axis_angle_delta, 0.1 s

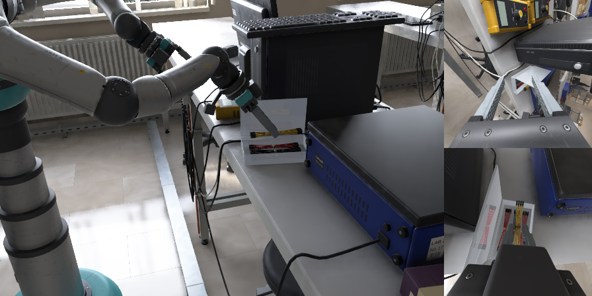R 623 -101 904, 60 -8 -80, -14 -99 -1, 19. L 475 87 987, 70 -27 -67, 65 -15 74, 60. Camera 286 -958 1327, 21 87 -46, 97 -25 -4

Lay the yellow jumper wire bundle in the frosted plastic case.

right position: 0.0 -0.2 -1.1; gripper: 1.4
left position: 0.0 0.0 0.0
